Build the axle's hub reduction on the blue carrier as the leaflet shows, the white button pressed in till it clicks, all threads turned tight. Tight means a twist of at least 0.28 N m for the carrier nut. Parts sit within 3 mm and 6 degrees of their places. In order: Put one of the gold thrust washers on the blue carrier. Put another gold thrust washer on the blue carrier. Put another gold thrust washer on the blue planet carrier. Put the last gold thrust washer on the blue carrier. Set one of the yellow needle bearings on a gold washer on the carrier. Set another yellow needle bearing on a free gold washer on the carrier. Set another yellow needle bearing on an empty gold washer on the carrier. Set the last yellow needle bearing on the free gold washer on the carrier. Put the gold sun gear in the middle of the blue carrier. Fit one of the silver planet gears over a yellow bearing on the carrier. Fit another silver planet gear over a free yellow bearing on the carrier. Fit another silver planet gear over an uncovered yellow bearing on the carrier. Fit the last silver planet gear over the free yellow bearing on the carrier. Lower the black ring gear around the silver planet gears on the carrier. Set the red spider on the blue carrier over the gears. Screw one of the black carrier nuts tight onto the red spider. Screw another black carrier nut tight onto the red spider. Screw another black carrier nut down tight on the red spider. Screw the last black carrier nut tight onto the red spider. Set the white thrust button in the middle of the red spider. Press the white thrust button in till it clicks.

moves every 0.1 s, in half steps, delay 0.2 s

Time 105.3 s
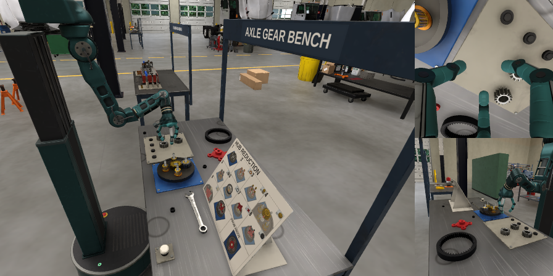C529 R444653524501600499454501589064t500460652i535520653m466520652e382613506

R449522580502468500500
R468514549502480502500
R488504518
R500500502
R502500498502500500500
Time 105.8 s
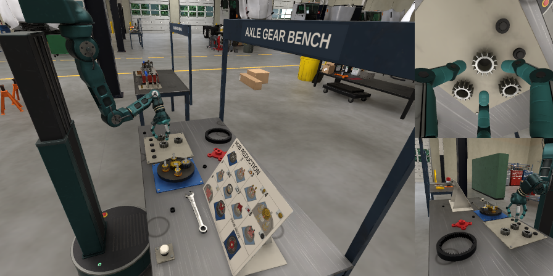C529 R434658540500600499435501576064t500460652i535520653m466520652e378614507

hold
R500504500
R498532498
R499560496
R501560496
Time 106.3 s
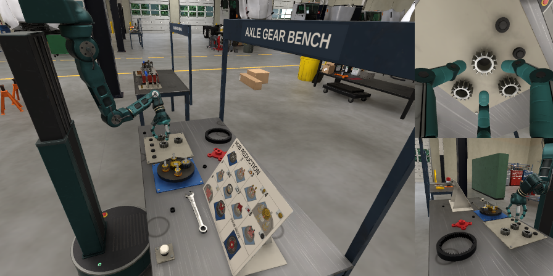C529 R434661540500600500435500576064t500460652i535520653m466520652e377614507

R500542498
R500520500
R500506500
hold
Rt500503500i497498500m502499500
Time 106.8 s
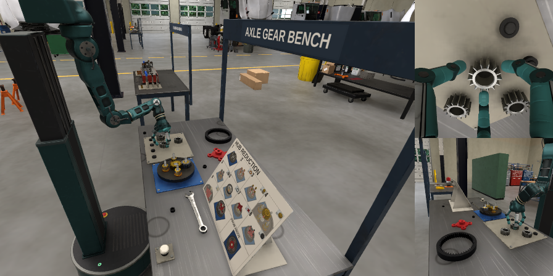C529 R434670539500600500435500576064t500460652i534520653m466520652e377614506

Rt500505500i495497500m504498500
hold
Rt500505500i495497500m504498500
Rt500505500i495497499m504498500
Rt500505500i499500499m504498500
Rt500501500i499499499m500500501
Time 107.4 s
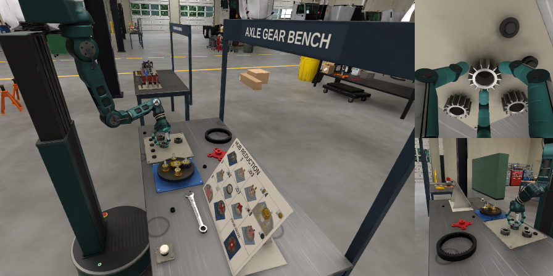C529 R434670539500600500435500576054t500465652i530518653m469518652e377614506

Rt500506498i491495497m508496497
Rt500512496i483490494m516491494
Rt500516494i478488491m522488490
Ri481489492
hold
